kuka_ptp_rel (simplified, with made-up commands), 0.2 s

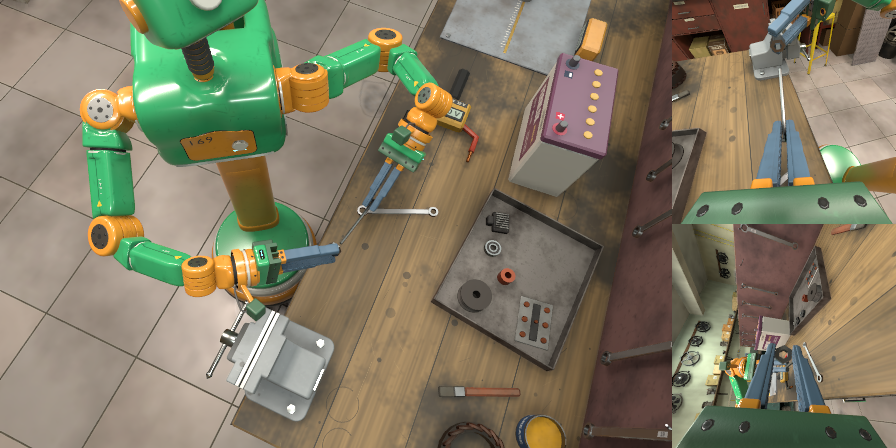R joints 62 11 -57 82 -71 48 33, 375 171 181, -7 97 -21, 13 -20 -97, 24. L joints 113 131 -95 125 -56 76 -48, 267 277 134, 53 -57 -63, -71 -71 4, 6. Torso joints 770. Camera 636 104 964, -37 10 -92, 19 98 4

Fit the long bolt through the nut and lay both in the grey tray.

R: PTP_REL {A1 -0.88, A2 -0.45, A3 -0.99, A4 0.78, A5 -1.06, A6 -1.43, A7 0.37}
R: GRIP(0.0)
L: PTP_REL {A1 -0.01, A2 0.07, A3 1.60, A4 -0.59, A5 1.64, A6 0.82, A7 0.79}
L: GRIP(0.3)
